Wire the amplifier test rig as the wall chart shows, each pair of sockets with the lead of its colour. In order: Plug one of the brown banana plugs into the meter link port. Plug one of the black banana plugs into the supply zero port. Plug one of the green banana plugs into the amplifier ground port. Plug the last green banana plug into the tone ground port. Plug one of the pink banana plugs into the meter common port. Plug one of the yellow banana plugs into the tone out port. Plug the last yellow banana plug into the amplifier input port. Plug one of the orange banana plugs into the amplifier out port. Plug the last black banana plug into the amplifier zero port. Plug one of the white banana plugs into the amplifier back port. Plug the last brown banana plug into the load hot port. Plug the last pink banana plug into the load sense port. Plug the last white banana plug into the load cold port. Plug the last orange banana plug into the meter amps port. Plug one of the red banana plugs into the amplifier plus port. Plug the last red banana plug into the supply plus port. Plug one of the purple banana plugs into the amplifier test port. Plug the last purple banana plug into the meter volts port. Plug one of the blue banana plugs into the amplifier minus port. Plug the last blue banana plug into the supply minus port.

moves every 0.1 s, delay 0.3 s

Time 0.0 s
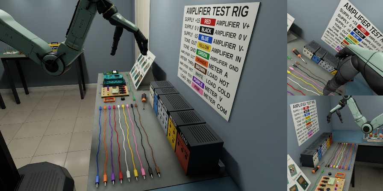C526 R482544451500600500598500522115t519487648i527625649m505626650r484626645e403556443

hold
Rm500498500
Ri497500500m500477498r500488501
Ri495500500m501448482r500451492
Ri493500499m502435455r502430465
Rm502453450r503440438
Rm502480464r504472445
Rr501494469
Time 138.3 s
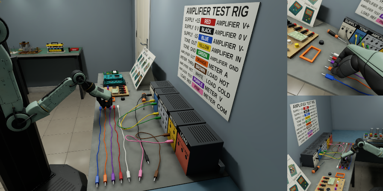C526 R439639492495598521599503514000t520549649i521573650m508552590r487549579e350621427

Rt501514495i502490496m500500496r500500497
Rt501514495i502489496m500500496r500500497
Rt501515495i502488496m500500496r500500497
Ri502488495m500500496r500501497
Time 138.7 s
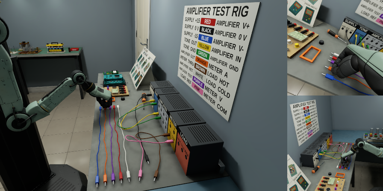C526 R439639492495598521599503514000t521551647i522565648m508553586r487549576e350621427

Rm500500496r500501497
Rt501515494i502487495m500500497r500501497
Rm500500498
Rt500508497i501492497m500500501r500500501
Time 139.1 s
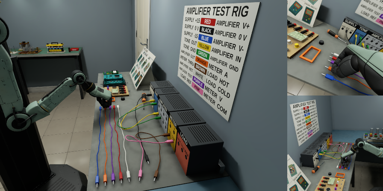C526 R439639492495598521599502514000t521552647i523565649m508553581r487549572e350621427

R500507500t499495500i499502500m500498505r500499506
Rt499486501i498508501m500499509r500499507
R500506500t499485502i499509502m500500506r500499507
Rt498483502i499506501m500500503r500500505
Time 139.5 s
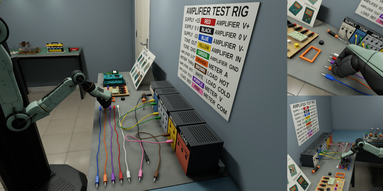C526 R439639492495598521599502514000t521552647i523566649m508553579r487550570e350621427

R498504499t498485503m500500503r500500503
R499499500t498489502i499502500m500500503
R500491500t499494501
R500487500t500502500m500501502
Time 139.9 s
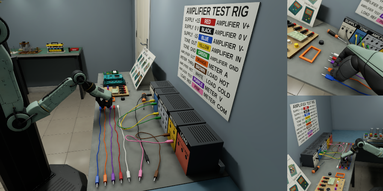C526 R439640492494598520599503514005t520538648i521573650m508552586r487549579e350621428

R500488500t501506499
R500493500
hold
hold
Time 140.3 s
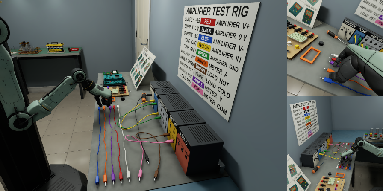C526 R439637492494598520599503514013t519531649i521575650m508552589r487549579e351621428

hold
R501495493
R502489487
R503488485
R502491488
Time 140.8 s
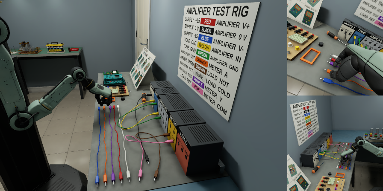C526 R439635492494598520599503514008t520537648i521575650m508552590r487549579e352621429

R501495493
hold
hold
R500500500
